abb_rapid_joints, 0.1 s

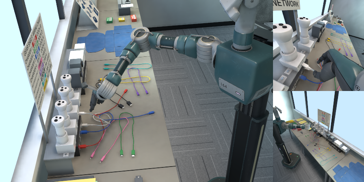R joints 83 69 -106 93 47 -91 162, 506 -518 171, 37 -23 -90, -51 -86 1, 16, tips 15 26 124, 15 69 126, 7 44 70, -10 42 64, -22 40 57. Torso joints 734. Base. Camera 1038 721 1168, -45 -69 -57, -82 58 -5
MoveAbsJ [83.0,69.5,-105.5,92.8,47.0,-90.7,161.6], vmax, fine, tool0;
g_MoveTo 15.7;
Set_thumb [14.7,25.6,124.2];
Set_index [15.2,69.0,125.8];
Set_middle [6.6,43.7,70.0];
Set_ring [-9.9,41.6,63.5];
Set_little [-22.0,40.1,57.2];
Set_torso [734.5];
Set_base [0.0,0.0,0.0];

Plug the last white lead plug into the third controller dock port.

MoveAbsJ [82.9,69.7,-105.4,93.0,47.0,-90.7,161.6], vmax, fine, tool0;
g_MoveTo 15.6;
Set_thumb [14.9,25.1,124.1];
Set_index [15.2,68.5,125.7];
Set_middle [6.0,43.6,72.4];
Set_ring [-9.9,40.8,64.6];
Set_little [-21.2,39.8,58.6];
Set_base [0.1,-0.1,0.0];
